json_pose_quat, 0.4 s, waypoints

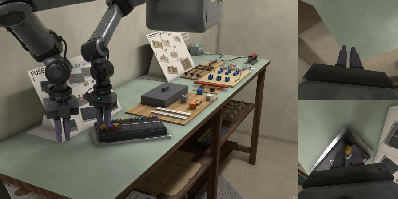R 320 -47 74, 0 -1 -100, 100 -1 0, 23. L 300 260 152, 0 0 -100, -71 -71 0, 14. Base. Camera -324 1191 649, 33 -89 -33, -94 -35 1
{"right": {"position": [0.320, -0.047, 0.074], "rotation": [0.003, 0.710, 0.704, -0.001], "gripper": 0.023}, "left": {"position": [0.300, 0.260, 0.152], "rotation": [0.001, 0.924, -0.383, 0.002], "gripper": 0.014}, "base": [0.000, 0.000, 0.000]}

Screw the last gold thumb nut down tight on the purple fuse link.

{"right": {"position": [0.320, -0.047, 0.075], "rotation": [0.004, 0.953, 0.303, 0.003], "gripper": 0.000}, "left": {"position": [0.300, 0.259, 0.152], "rotation": [-0.001, 0.924, -0.383, 0.002]}, "base": [0.000, -0.001, 0.000]}
